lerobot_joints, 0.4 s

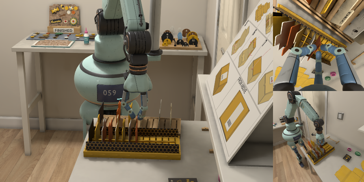R joints -4 36 90 -1 45 -74, 544 33 111, 2 0 -100, 20 98 0, 13, tips 0 -15 147, 13 8 146, -12 7 146. Torso joints 281. Base. Camera 1928 -191 689, -93 15 -33, 15 99 1
{"j1.pos": -3.5, "j2.pos": 36.1, "j3.pos": 89.7, "j4.pos": -1.0, "j5.pos": 45.3, "j6.pos": -74.3, "grip.pos": 9, "thumb_x.pos": 0.0, "thumb_y.pos": -14.9, "thumb_z.pos": 146.6, "index_x.pos": 12.5, "index_y.pos": 7.8, "index_z.pos": 146.2, "middle_x.pos": -12.4, "middle_y.pos": 7.5, "middle_z.pos": 146.2, "t1.pos": 281.2, "forward.pos": 0.0, "left.pos": 0.0, "turn_left.pos": 0.0}

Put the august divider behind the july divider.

{"j1.pos": -9.2, "j2.pos": 31.0, "j3.pos": 95.8, "j4.pos": -2.0, "j5.pos": 44.8, "j6.pos": -66.8, "grip.pos": 10, "thumb_x.pos": 0.0, "thumb_y.pos": -14.8, "thumb_z.pos": 146.6, "index_x.pos": 12.7, "index_y.pos": 7.8, "index_z.pos": 146.2, "middle_x.pos": -11.6, "middle_y.pos": 6.9, "middle_z.pos": 146.2, "t1.pos": 281.2, "forward.pos": 0.0, "left.pos": 0.0, "turn_left.pos": 0.0}
